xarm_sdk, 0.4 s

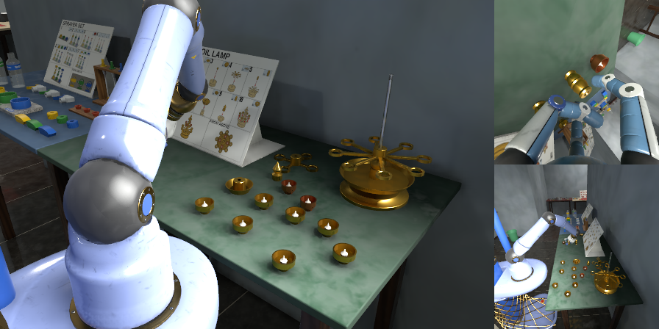R 442 443 46, -27 64 -72, -28 66 69, 48, tips 0 28 103, 30 17 146, -29 17 147. Base. Camera -198 -422 500, 71 54 -44, 61 -80 0
arm.set_servo_cartesian([441.9, 442.7, 45.6, 136.3, 0.2, -157.1])
arm.set_gripper_position(287)
arm.move_thumb(0.0, 28.3, 102.7)
arm.move_index(29.8, 17.1, 146.4)
arm.move_middle(-28.9, 16.7, 146.5)
base.move(0.0, 0.0, 0.0)

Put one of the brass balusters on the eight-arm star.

arm.set_servo_cartesian([439.6, 448.4, 29.6, 136.3, 0.3, -157.2])
arm.move_thumb(0.0, 28.2, 102.7)
arm.move_index(29.8, 17.2, 146.4)
arm.move_middle(-29.3, 16.5, 146.9)
